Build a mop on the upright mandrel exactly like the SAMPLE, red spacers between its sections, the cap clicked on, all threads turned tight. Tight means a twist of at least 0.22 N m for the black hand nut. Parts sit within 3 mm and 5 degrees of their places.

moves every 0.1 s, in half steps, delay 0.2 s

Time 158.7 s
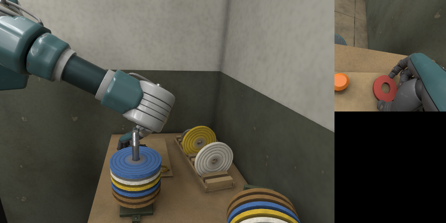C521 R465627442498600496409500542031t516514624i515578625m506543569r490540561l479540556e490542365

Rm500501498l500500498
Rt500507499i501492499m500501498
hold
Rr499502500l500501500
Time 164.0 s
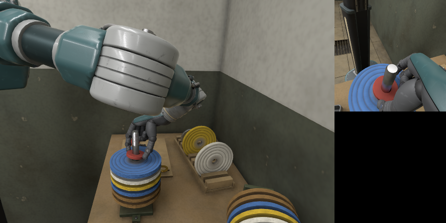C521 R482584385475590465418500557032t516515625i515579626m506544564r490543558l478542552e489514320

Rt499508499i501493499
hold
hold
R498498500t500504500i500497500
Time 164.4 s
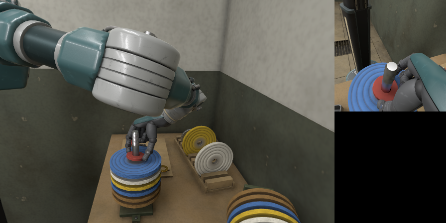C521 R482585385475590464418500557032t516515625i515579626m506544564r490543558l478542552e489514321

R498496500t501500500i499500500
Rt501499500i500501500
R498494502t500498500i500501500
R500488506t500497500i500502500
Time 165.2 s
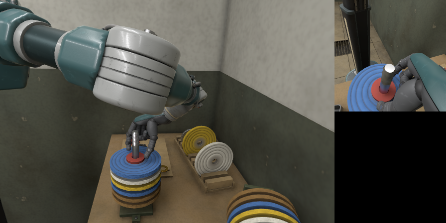C521 R483583386475590464418500557035t516512625i515582625m506544565r490543558l478541553e490513321

R503488510t499500500m500500503r500500502l500500502
Rr500500502l500500502
Rm500500501r500499503
Rr500499501l501500502
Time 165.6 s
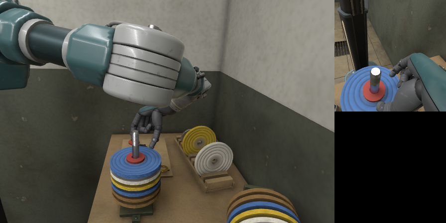C521 R485578390475590464418500557036t515512625i515582625m506543573r490541563l478540557e491512324

R500496506t500505500i500494500r500499501
R507488514500500498500t500510500i500489500
R520484533505504490500t500511500i500488500e509486517
R535486556511510479500t500511500i500487500
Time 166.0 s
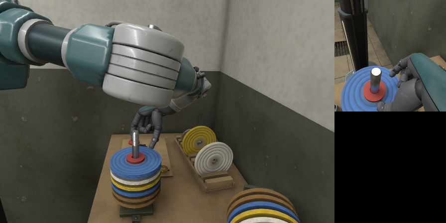C521 R485578390475590464418500557034t515513625i515581625m506543574r490540566l479539559e491512324

R546500577518516465500t500510500i500494500
R553516589522520455500t500505500i500494500
R557528591525526449500t500502499
R561526593529532449500t500506498i501491498r500500499l500500499e505498514
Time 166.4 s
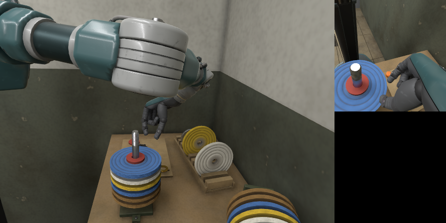C521 R491575398482594469421505561015t515525625i515567626m507543574r490540566l479539560e493510328

R565518594532536456500t500502500i500499500r500501500l500499500
R567506596534538464500l500500501
R567502596536538470500l500500501
R569500598535538474500
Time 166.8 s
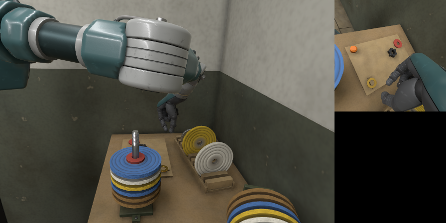C521 R505580417510599486437517576005t515531624i516560625m507543574r490540566l479539559e495510332

R563508590531534476500r500499500e508518536
R556518577525526479500e508516540
R543526554519518485500e506518536
R528526532511510491500
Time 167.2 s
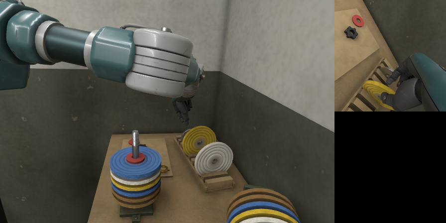C521 R521581439530595505465506593007t515530625i515563626m507543574r490541566l478539560e496513339

R513522511
R504510502502502498500
hold
R496500502
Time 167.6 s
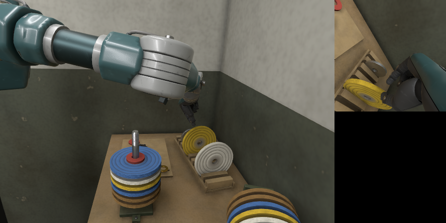C521 R528585447537592510473501596007t515530625i515563626m507543574r490540566l478539560e497516344

hold
hold
R502506502
R506514502500502500500
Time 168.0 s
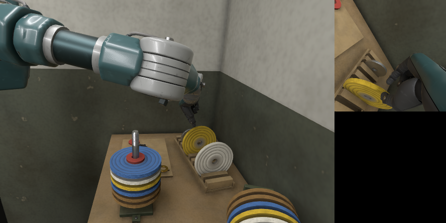C521 R529586447538592510473500596007t515530625i515563626m507543574r490540566l478539560e497517344

R506520504
R506522504
R508526504
R512530505
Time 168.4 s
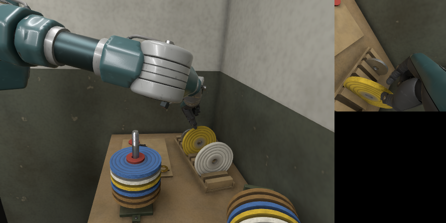C521 R530589448538592510474500597007t515530625i515563626m507543574r490540566l478539560e497518345

R510528505
R506522502
R502510500
hold
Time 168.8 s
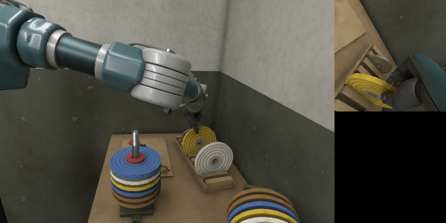C521 R533595448538592510474500597007t515530625i515563626m507543574r490540566l478539560e497522348

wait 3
Rt500506500i501494500
hold
Rt500506500i501493500
Rt500502499i500497499
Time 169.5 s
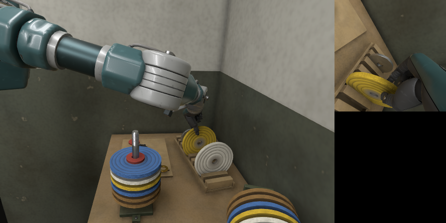C521 R533596448538592510474500597006t515532625i515562626m507543574r490540566l478539560e497522348

Rt501511496i502488496m500500499r500501498l501500498
Rt502521492i503480491m500500497r500500497l501500497
Rt503527489i505475488r500500497
R496498502m500500497r500500497l501500497
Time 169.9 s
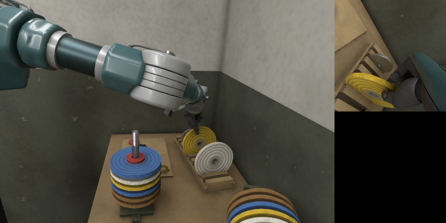C521 R533596448538592510474500597001t515534625i516557626m506543574r490540566l479539560e497522348

R496494502m500500497r500500497
R496488502m500500497r500500497l501500498
R496478500m500500497r500500497l500500498
R496466500
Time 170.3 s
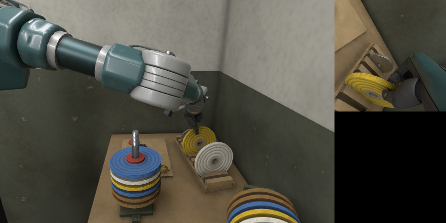C521 R533596448538592510474500597000t515536624i516556625m507543570r490540562l479539556e497522348

R494452500m500500497r500501497l500500498
R494440500e505468490
R490432497496508504500m500500497l500501498
R484424493489520509500
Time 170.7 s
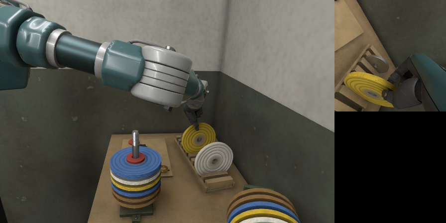C521 R533590448538592510474500597000t515536624i516556625m507544566r490540559l479539553e497520347

R475424487481538521500m500501498r500501499l500501499
R467432476472558535500
R462444470468574544500e507446526
R460454466467582546500r499501499l500501499
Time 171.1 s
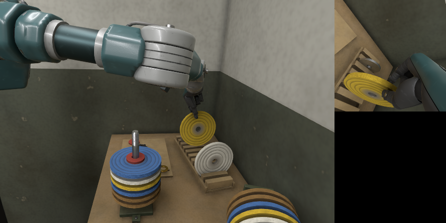C521 R530576446532595500487505599000t515536624i516556625m507544564r490541557l478540552e498510346

R460458462469584546500
R460462456472584545500e500468508
R461460448474586543500e498470496
R459460442472586543500e497474488
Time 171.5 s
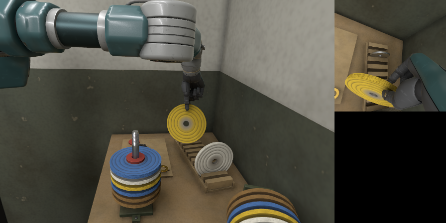C521 R522567439493596472534528590000t515536624i516556625m507545563r490542556l478541551e499501350

R458460434470584544500
R458464426469582546500
R460468416471580551500
R463474406477580555500
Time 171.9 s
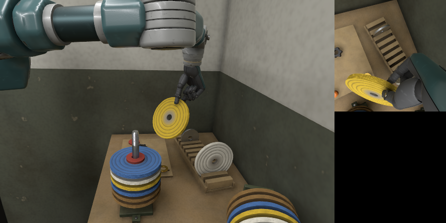C521 R514559429454584472562553557000t515536624i516556625m507545563r490542556l478541551e498496347

R464484394485578559500e473516404
R464492386493578562500e458524384
R463498378501578564500e435532362
R461506372511576563500e412538351
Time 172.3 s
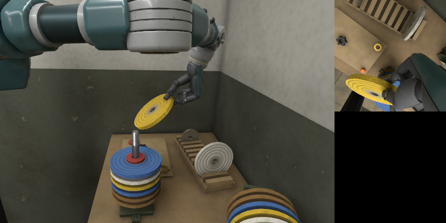C521 R504552410416554501554584506000t514536624i516556625m507545563r490542556l478541551e495497332

R461512374519570555500e397532360
R462518386522560543500t505527489r500501500
R469520414518544529500
R477518445511524517500
